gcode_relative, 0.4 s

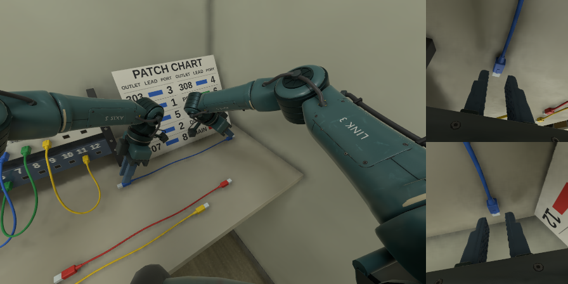R 631 -249 38, 20 -62 -76, 95 31 1, 23. L 518 120 39, -16 51 -84, -96 -29 1, 23. Base. Head -17 39. Camera 111 -26 445, 74 -23 -63, -30 -95 0

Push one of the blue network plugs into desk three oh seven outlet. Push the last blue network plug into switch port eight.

T1 G91 G1 X-0.1 Y-2.3 Z-19.5
T2 G91 G1 X-1.6 Y1.1 Z-19.5 A0.1 B-0.1 C-0.2 S23.0
